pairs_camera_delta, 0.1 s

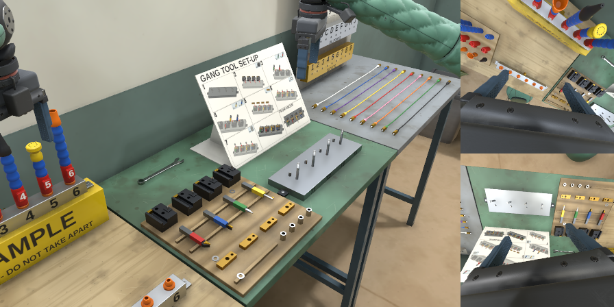R 192 -217 1011, 0 85 53, -40 49 -78, 110. L -345 -4 667, 0 85 53, 39 -49 78, 110. Camera 1559, 0 -85 -53

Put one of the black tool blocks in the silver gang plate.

R: position x=+0 y=+1 z=+0 grip=-40 | L: position x=+0 y=+0 z=+0
